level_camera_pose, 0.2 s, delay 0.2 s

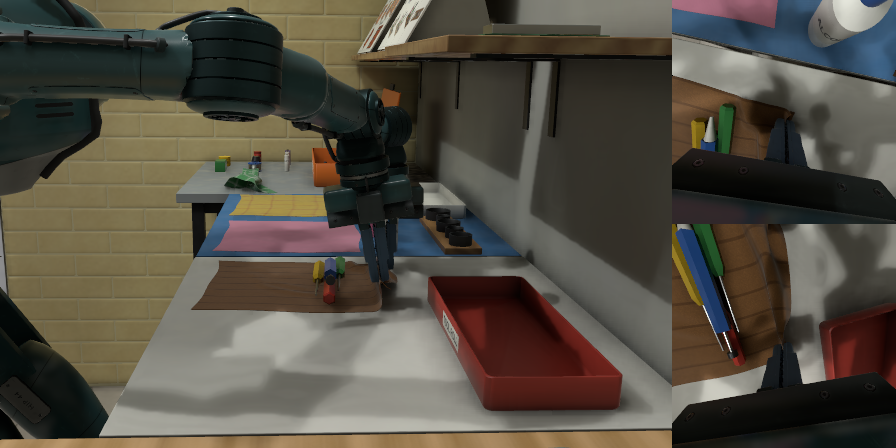R 60 269 943, 17 99 1, 99 -17 3, 2. L 81 301 1115, 2 100 0, 100 -2 2, 2. Base. Camera 315, 0 21 98, 100 -1 0
R515567486517599501599483503002 L520575529502600500600498502002 B500500500

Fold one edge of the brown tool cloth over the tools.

R515567486517599501599483503000 L518572529504600501600496502000
